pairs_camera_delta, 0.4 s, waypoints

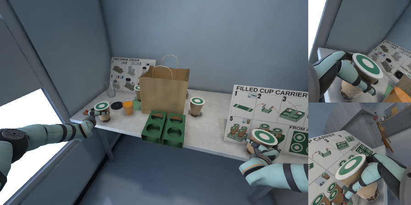R 482 178 550, 23 -35 91, 97 12 -20, 81, tips 12 -16 99, 18 89 104, 3 89 105. L -321 45 757, 55 -28 79, 83 31 -46, 81, tips 13 10 103, 18 -90 104, 3 -90 105. Base. Head 4 22. Camera 547, -2 -82 -57

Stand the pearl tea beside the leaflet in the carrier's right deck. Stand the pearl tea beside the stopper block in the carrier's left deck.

R: position x=+0 y=+0 z=+0 thumb thumb_x=+1 thumb_y=+6 thumb_z=+4 index index_x=+0 index_y=-5 index_z=+2 middle middle_x=+0 middle_y=-4 middle_z=+0 | L: position x=+0 y=+0 z=+0 grip=-2 thumb thumb_x=+0 thumb_y=-4 thumb_z=+1 index index_x=+0 index_y=+10 index_z=+1 middle middle_x=+0 middle_y=+4 middle_z=+0 | head pan=-0.2 tilt=+0.0
